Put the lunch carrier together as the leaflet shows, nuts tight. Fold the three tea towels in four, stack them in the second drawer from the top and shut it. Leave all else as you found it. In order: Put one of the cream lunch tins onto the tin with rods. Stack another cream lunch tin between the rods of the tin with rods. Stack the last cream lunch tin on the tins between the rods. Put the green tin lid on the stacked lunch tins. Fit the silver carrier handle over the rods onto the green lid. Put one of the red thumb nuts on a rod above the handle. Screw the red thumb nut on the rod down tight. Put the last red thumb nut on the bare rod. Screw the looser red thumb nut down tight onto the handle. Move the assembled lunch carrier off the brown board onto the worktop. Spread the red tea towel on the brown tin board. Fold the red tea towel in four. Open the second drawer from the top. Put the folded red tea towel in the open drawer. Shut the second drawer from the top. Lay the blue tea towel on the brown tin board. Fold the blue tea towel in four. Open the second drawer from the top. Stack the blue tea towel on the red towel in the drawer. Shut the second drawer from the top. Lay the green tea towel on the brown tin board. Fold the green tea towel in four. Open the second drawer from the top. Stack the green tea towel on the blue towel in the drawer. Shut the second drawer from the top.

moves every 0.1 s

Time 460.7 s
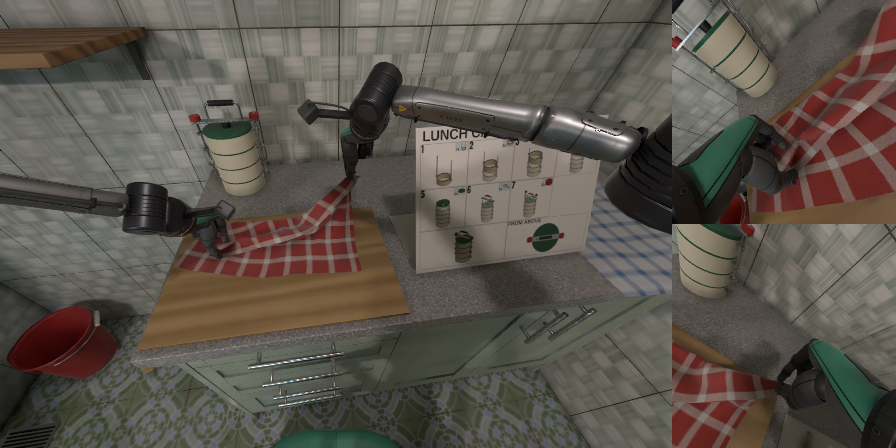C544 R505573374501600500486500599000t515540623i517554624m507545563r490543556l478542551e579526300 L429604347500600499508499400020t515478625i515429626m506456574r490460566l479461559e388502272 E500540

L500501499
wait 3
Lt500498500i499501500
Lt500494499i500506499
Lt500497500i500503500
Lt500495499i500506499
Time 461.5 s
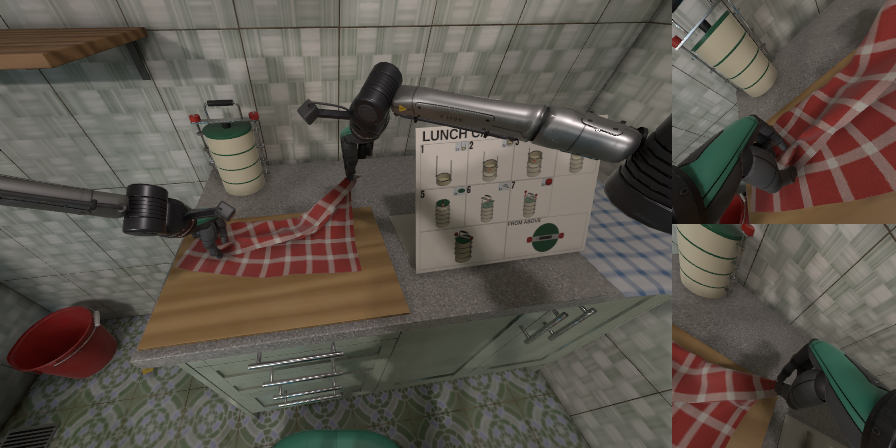C544 R505573374501600500486500599000t515540623i517554624m507545563r490543556l478542551e578526300 L429604347500600499508499400015t515474624i515431625m506456574r490460566l479461559e388502272 E500540

Lt501489497i502512497m500500498r500499498l500500498
Lt502482495i503519495m500500497r500500497
L500500500t502482494i503518494m500500497l501500497
Lt501483494i502516494m500500497r500500497
Lt501489496i501510496m500500497r500500497l501499497
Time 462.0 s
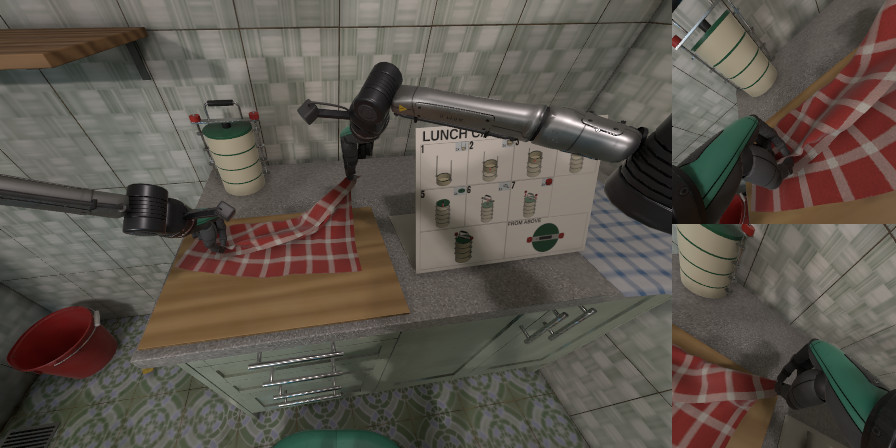C544 R505573374501600500486500599000t515540623i517554624m507545563r490543556l478542551e579526300 L429604347500600499509499400000t516461621i517445622m506456570r490460562l479461556e388502272 E500540

Lt500492498i500507498m500500497
Lt501489497i502509497m500500497r500500497l500500498
Lt501491498i502508498m500500497l500500498
Lt502481492i503518492m500500497r500499497
Lt503472485i505527485m500500497l500499498
Lt503471484i504529483
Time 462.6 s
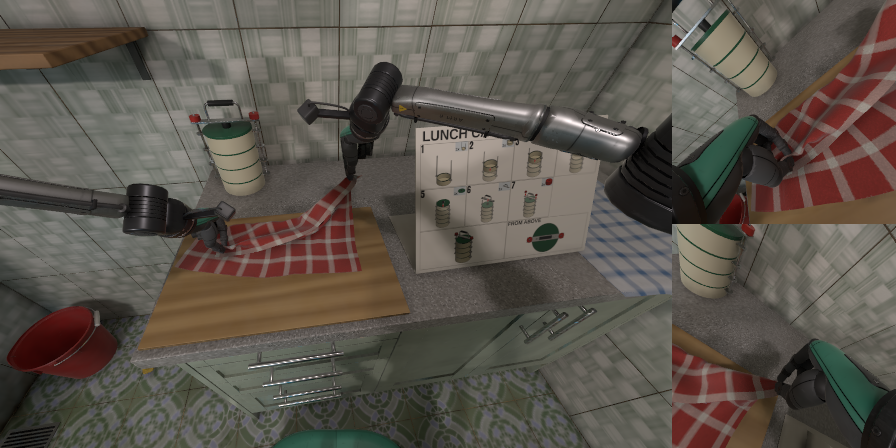C544 R505573374501600500486500599000t515540623i517554624m507545563r490543556l478542551e579526300 L429604347500600499509499400000t518460622i519445623m506456565r490459558l479460553e388502272 E500540

Lm500499498r500499499l500499499
Lt503470484l500499499
Lt504470484i506530483r499499499
Lr499499499l500499499
hold
Lt504469483i506530482r500499499
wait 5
L499499500
L499497501
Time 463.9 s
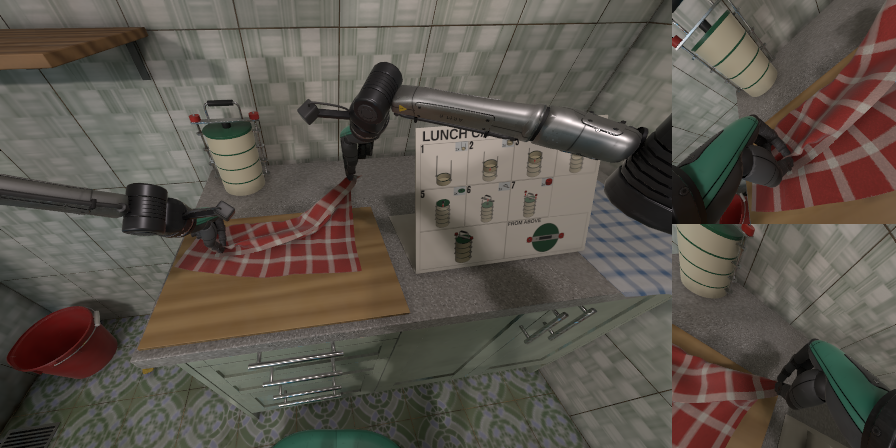C544 R505573374501600500486500599000t515540623i517554624m507545563r490543556l478542551e579526300 L429603347500600499509499400000t516460622i517446623m506455563r490457556l478458551e388502272 E500540

L498494501
L497491501
L496488501
L496486502
L496487502
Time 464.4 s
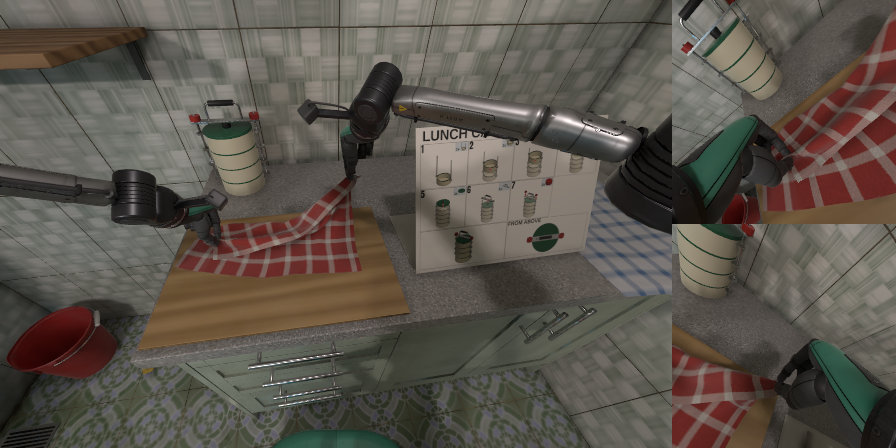C544 R505573374501600500486500599000t515540623i517554624m507545563r490543556l478542551e579526300 L427598348500600499509499400000t516460622i517446623m506455563r490457556l478458551e388499269 E500540

L496490501
L497493501
L499495501
hold
hold
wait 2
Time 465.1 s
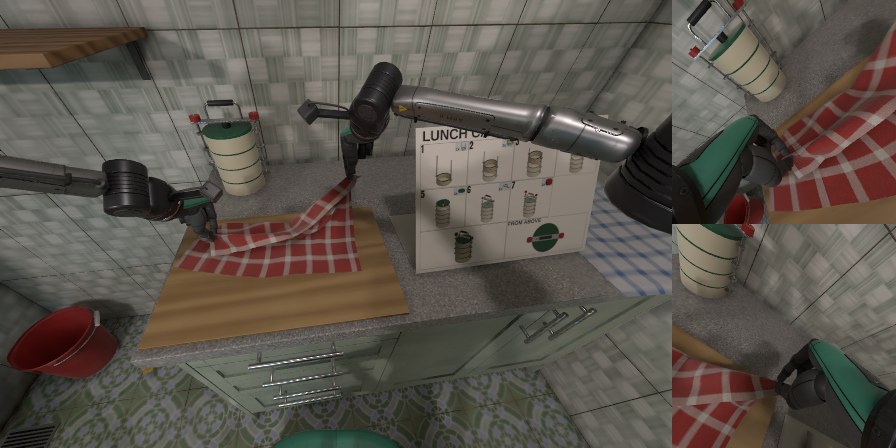C544 R505573374501600500486500599000t515540623i517554624m507545563r490543556l478542551e579526300 L426595349500600499509499400000t516460622i517446623m506455563r490457556l478458551e389497268 E500540

R500498498 L499497498
R501495495 L499494496
R502490491 L500488494
R502487487 L500483492
R503483484500499500500 L499478489
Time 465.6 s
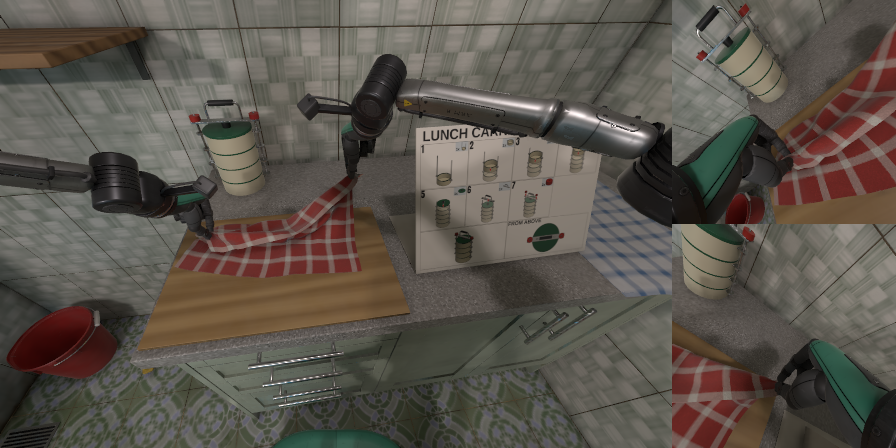C544 R506570370501600500486500599000t515540623i517554624m507545563r490543556l478542551e581524299 L426591346501600499509499400000t516460622i517446623m506455563r490457556l478458551e388494264 E500540

R503481481 L499476487e499486479
R503480480 L499475486e500486478
R503480480 L499474487500501501500e499488477
R503480480499499500500 L499474487e498490477
R503480480 L499475487e498492477
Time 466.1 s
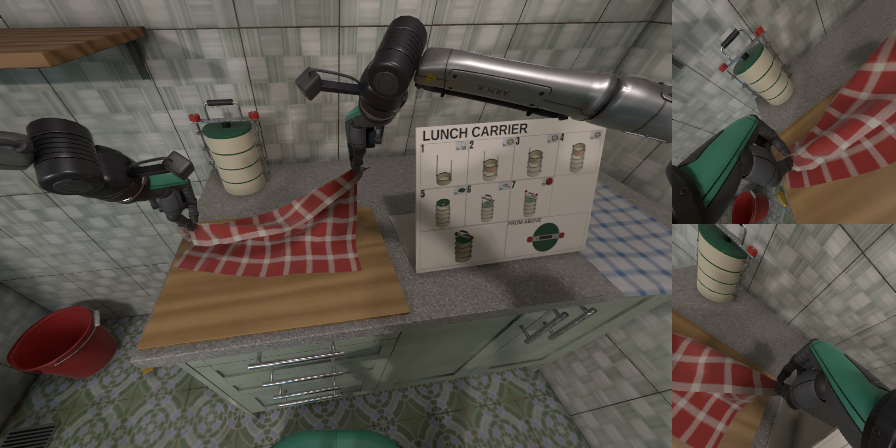C544 R507559360500600500485500599000t515540623i517554624m507545563r490543556l478542551e586520295 L425577339500600500508500400000t516460622i517446623m506455563r490457556l478458551e386488251 E500540

R503480480500499500500 L499475487i506531482e498493477
R503481480 L499475487e498495476
R503481479 L499474487500500500500t504468483e498496476
R503483478499499500500 L499475487e498498476
R503482478 L499475487
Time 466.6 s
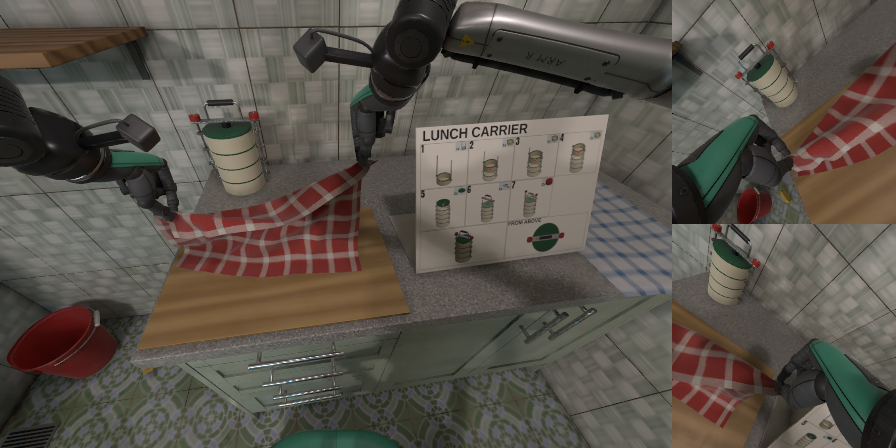C544 R509549349500600500483500599000t515540623i517554624m507545563r490543556l478542551e591516292 L424563332500600500508500400000t516460622i517446624m506455563r490457556l478458551e385486238 E500540

R504484478 L499476485
R504485477500499500500 L499477483t504467482
R504486476 L499478482i506532481
R504488475499499500500 L500480480
R504488475 L500481479
